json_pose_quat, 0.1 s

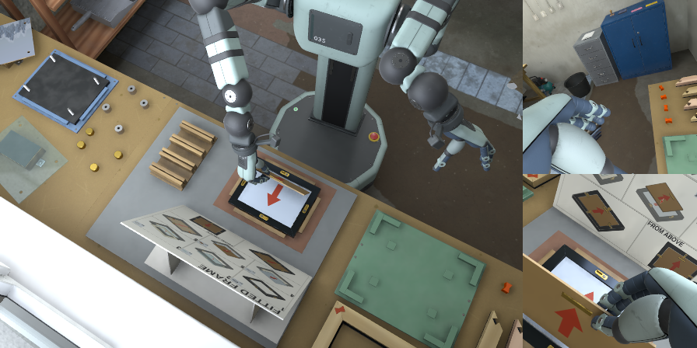R 522 -32 136, -36 39 -85, 91 -8 -42, 0, tips 13 35 104, 20 46 105, 5 46 105, -8 36 47. L 439 387 383, 38 18 -91, 43 -90 0, 81, tips 13 10 103, 18 -89 104, 3 -89 105, -11 -90 102. Base. Camera 934 213 1265, -33 -21 -92, -41 91 -6
{"right": {"position": [0.522, -0.032, 0.136], "rotation": [0.276, -0.735, -0.619, 0.009], "gripper": 0.000, "thumb": [0.013, 0.035, 0.104], "index": [0.020, 0.046, 0.105], "middle": [0.005, 0.046, 0.105], "ring": [-0.008, 0.036, 0.047]}, "left": {"position": [0.439, 0.387, 0.383], "rotation": [0.048, -0.953, -0.213, -0.212], "gripper": 0.081, "thumb": [0.013, 0.010, 0.103], "index": [0.018, -0.089, 0.104], "middle": [0.003, -0.089, 0.105], "ring": [-0.011, -0.090, 0.102]}, "base": [0.000, 0.000, 0.000]}

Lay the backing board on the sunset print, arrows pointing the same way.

{"right": {"position": [0.520, -0.031, 0.135], "rotation": [0.285, -0.734, -0.617, -0.003], "thumb": [0.015, 0.050, 0.099], "index": [0.019, 0.040, 0.103], "middle": [0.005, 0.040, 0.103]}}
